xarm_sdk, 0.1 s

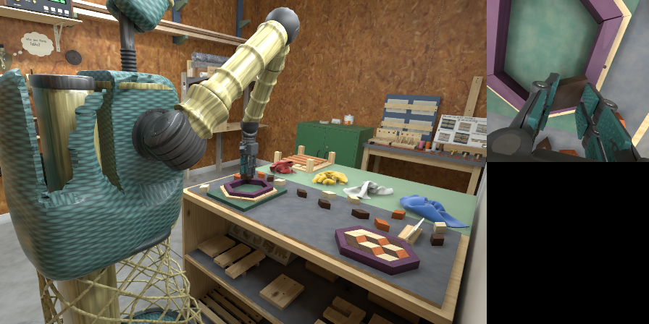R 620 36 106, 0 -1 -100, -5 100 -1, 34. Base. Camera -304 -841 508, 69 68 -27, 71 -70 4
arm.set_servo_cartesian([620.2, 36.1, 105.5, -179.4, -0.3, -176.9])
arm.set_gripper_position(255)
base.move(0.0, 0.0, 0.0)

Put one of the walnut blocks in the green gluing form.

arm.set_servo_cartesian([622.3, 35.5, 99.4, -179.4, -0.3, -177.8])
arm.set_gripper_position(211)
